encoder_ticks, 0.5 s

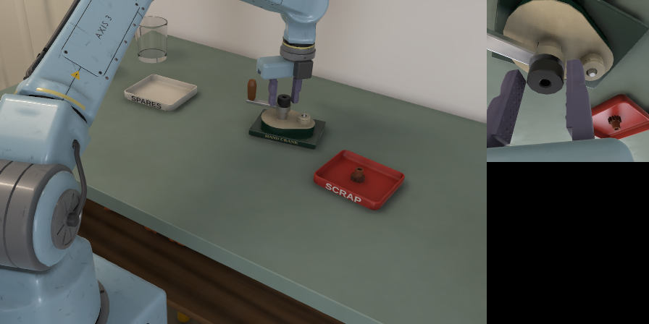R joints -22 59 -54 75 24 82 73, 678 -52 77, 0 0 -100, 75 -66 0, 39. Torso joints 490. Base. Camera -187 -410 527, 73 39 -55, 50 -86 6
1800,2717,1430,2902,2323,2982,2878,39,490,0,0,2048

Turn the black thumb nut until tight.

1793,2714,1428,2908,2318,2985,2880,0,490,0,0,2048
